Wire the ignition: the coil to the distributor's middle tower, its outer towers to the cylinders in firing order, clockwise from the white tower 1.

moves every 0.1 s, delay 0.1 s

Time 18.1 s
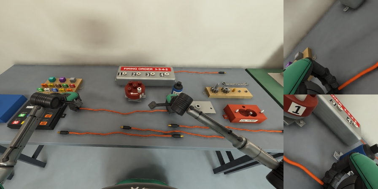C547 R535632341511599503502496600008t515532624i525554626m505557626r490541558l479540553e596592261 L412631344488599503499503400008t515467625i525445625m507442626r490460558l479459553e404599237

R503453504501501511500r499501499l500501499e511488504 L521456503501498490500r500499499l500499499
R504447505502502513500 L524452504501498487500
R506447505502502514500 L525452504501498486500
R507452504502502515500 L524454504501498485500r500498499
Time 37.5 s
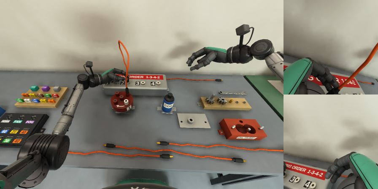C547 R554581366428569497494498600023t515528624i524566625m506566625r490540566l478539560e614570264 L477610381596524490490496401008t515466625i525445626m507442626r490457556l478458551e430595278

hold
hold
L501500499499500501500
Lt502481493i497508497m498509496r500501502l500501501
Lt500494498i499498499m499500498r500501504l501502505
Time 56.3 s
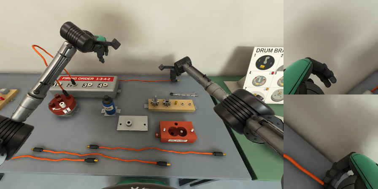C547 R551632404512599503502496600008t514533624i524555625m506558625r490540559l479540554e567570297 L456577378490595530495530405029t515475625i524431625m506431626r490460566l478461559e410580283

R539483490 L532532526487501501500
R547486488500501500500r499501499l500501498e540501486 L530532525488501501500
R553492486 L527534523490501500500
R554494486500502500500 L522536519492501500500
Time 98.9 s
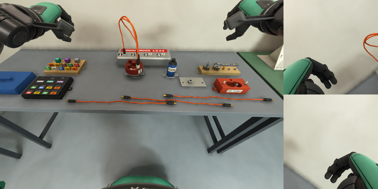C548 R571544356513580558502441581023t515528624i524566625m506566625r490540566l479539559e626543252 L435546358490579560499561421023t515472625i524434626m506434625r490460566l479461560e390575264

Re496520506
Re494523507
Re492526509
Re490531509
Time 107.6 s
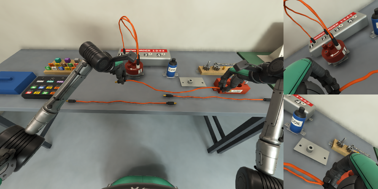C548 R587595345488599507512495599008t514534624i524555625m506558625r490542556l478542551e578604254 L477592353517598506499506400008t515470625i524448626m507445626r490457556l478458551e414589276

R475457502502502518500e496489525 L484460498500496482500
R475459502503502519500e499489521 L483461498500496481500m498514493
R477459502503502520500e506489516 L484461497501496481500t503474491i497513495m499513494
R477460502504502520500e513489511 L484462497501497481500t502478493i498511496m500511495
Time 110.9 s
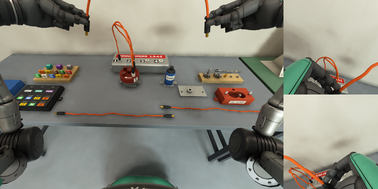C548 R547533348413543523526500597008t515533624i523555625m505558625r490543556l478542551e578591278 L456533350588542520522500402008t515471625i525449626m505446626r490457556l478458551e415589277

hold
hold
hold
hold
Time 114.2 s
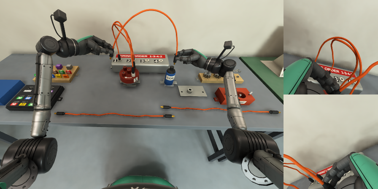C548 R542585385401513501501499600008t515533624i523555625m505558625r490543556l478542551e573591278 L464569374587547514516500401008t515471625i525449626m505446626r490457556l478458551e423596273

R497504501502500501500
R497504501
R498505501501500501500
R498504501501500501500e503499500
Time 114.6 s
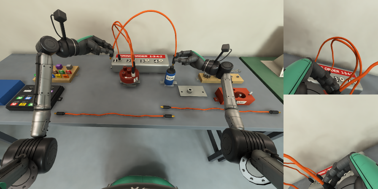C548 R541587386401512502501497600008t515533624i523555625m505558625r490543556l478542551e572591279 L464569374587547514516500401008t515471625i525449626m505446626r490457556l478458551e423596273

R499505501e506499499
R500506500e505499499
R500506499e501500499
R500505500
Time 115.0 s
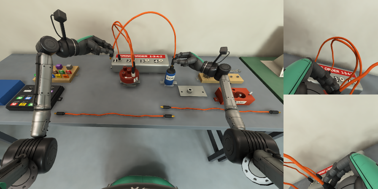C548 R540590386401511502501496600008t515533624i523555625m505558625r490543556l478542551e573591279 L464569374587547514516500401008t515471625i525449626m505446626r490457556l478458551e423596273

R500505500
R500505500
R500507500
R500508500
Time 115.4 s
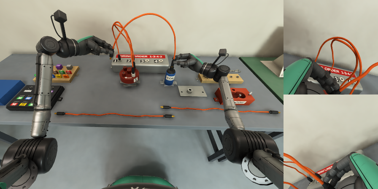C548 R540591386401511502501496600008t515533624i524555625m505558625r490543556l478542551e573591279 L464569374587547514516500401008t515471625i525449626m505446626r490457556l478458551e423596273

R500508500
R500509500
R499510500
R500500500500500500500
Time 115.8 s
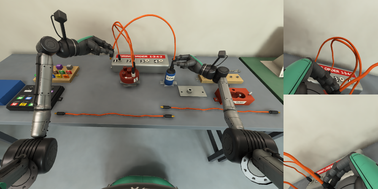C548 R541593387401510502501496600008t516534624i524556626m505558625r490543556l478542551e573591279 L464569374587547514516500401008t515471625i525449626m505446626r490457556l478458551e423596273

hold
R500499500
hold
hold
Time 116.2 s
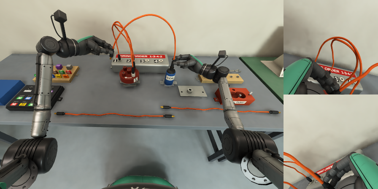C548 R541593386401510502501496600008t516534624i524556626m505557625r490543556l478542551e573591279 L464569374587547514516500401008t515471625i525449626m505446626r490457556l478458551e423596273

hold
R499500499500500499500t504533484i496482492m500484492
R499500499501500499500t505542477i495477489m500480489
R499500499502500499500t506542476m500479488
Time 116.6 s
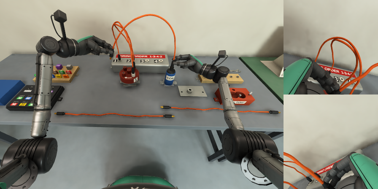C548 R540592386401511502502495600008t515534624i522556626m505558625r490543556l478542551e573591279 L464569374587547514516500401008t515471625i525449626m505446626r490457556l478458551e423596273

R499501499502500499500
R499501499503500498500t506542476i495476488
R499503499
R499505499502500500500
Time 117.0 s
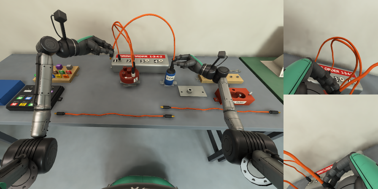C548 R540593386401513503501492600007t516535624i524556626m506557625r490543556l478542551e573592278 L464569374587547514516500401008t515471625i525449626m505446626r490457556l478458551e423596273

R499507499502500500500
R499509499503500500500
R500511498503500499500
R500513498502500499500
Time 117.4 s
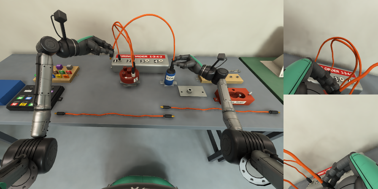C548 R540593386401512503502487599007t518535624i524556626m506557625r490543556l478542551e572592279 L464569374587547514516500401008t515471625i525449626m505446626r490457556l478458551e423596273

R499513499502500499500
R499514499502499499500
R499515498503499499500
R499517498502500499500
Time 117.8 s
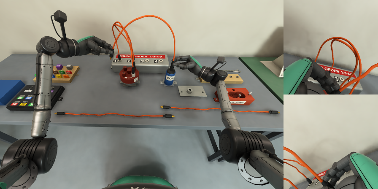C548 R541595386401512504502482598007t519536624i525558626m506558625r490543556l478542551e571592279 L464569374587547514516500401008t515471625i525449626m505446626r490457556l478458551e423596273

R498519498501500499500
R498520498
R498521498499499498500
R498523498
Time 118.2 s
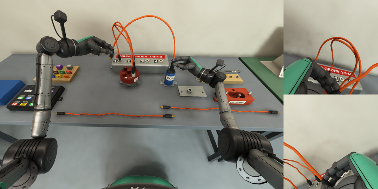C548 R541595386401511505503478597006t522538623i526560627m506558625r490543556l478542551e570592280 L464569374587547514516500401008t515471625i525449626m505446626r490457556l478458551e423596274

R498524498
R498526498
R498527499
R501502503499500500500
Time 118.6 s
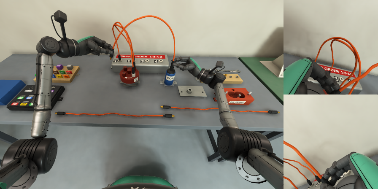C548 R541596387401510505503476597006t524540623i527562627m507559626r490543556l478542551e570591281 L464569374587547514516501401008t515471625i525449626m505446626r490457556l478458551e423596274

L501502504
hold
hold
hold
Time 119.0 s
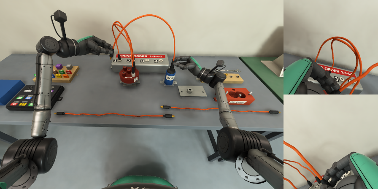C548 R541595386401510505503476597005t523538623i525560627m506557625r490543556l478542551e570592279 L464569374587547514516500401008t515471625i525449626m505446626r490457556l478458551e423596273

Rt499539477i493471487m499478488
hold
hold
hold
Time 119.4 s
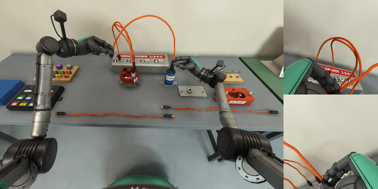C548 R541595386401510505503476597005t523538623i525559627m505557625r490543556l478542551e570591280 L464569374587547514516500401008t515471625i525449626m505446626r490457556l478458551e423596273

R500500501500500500500
hold
hold
hold
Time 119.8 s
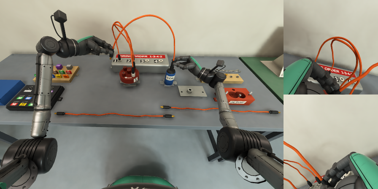C548 R541595386401510505503476597005t522537624i525559627m505556625r490543556l478542551e570591280 L464569374587547514516500401008t515471625i525449626m505446626r490457556l478458551e423596273

R500500500500500500500
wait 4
R500503500t500537480i494474488m500481489r500500501 L501501502500501498500
R501505501t496520492i497487495m500492495r500499502l501498502 L503502506500502496500
R501505501500501501500t494499499i499501498m501505499r500498505l500499504 L505503511500503492500
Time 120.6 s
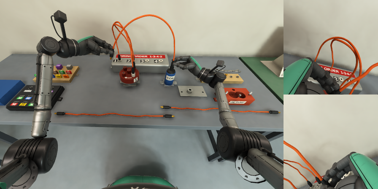C548 R541595386401509505503475597005t522537624i525559627m504556625r490543556l478541551e570591280 L465569374588545513515500401008t515471625i525449626m505446626r490457556l478458551e423596273

R503505501501501501500t493491501i499507499m502510500r500498508l500499505 L507505516501505490500
R508502502501501501500t492490500i499507498m501510500l500499504 L509507520501506487500
R514496502502500501500t493491500i499505498m501506500r500499505l500500502 L511507521501507486500
R521483499t498497500i500502499m500501500r500500502l501500502 L512508519501507486500e511493513
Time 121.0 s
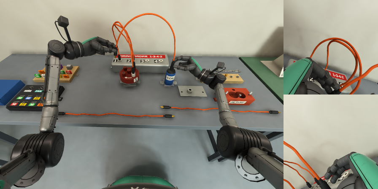C548 R543596387401508506504474596023t515528624i524566625m506566625r490541564l478539557e570591280 L468571380595531507507499400008t515471625i525449626m505446626r490457556l478458551e427595276

R527471496500500499500t501500500i500500501r500500501 L511510516501506487500e505492512
R532455495497500495500i500499501 L510516512500504490500t502475492i496511495m500511494e504495507
R532447495495499490500t501501500l500500501 L510521508500502494500t502474491i496512495m500512494e503498503
R521447497491498485500 L510526504t502472490i496513495m500513493e501501498
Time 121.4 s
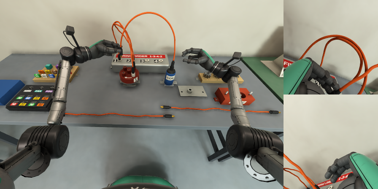C548 R554583386401512506503475597024t515527624i524566626m506566625r490540566l479540558e576589280 L472575386599515499499500400008t515470625i524449626m505446626r490457556l478458551e430592281

R505455499489498481500 L510530501500500499500t503470489i496514494m500514493e501504495
R482469500488498479500l500499501 L509529499e500505495
R467482501489499481500 L508526499t503469488i495514494m498515492e498504496
R465491502492499486500 L505519500
